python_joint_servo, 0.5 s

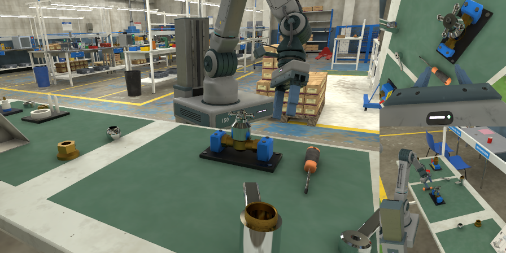R joints 7 18 -5 120 -40 30 -43, 520 -167 124, 23 -39 -89, -86 34 -38, 60. Torso joints 535. Base. Camera 964 -731 325, -80 51 -32, 54 84 -4
arm.servo_j([0.122, 0.311, -0.081, 2.091, -0.694, 0.518, -0.757])
arm.gripper.move(0.060)
torso.move(0.535)
base.move(0.000, 0.000, 0.000)

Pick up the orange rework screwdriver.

arm.servo_j([-0.216, 0.484, -0.175, 2.128, -1.414, 0.619, -0.715])
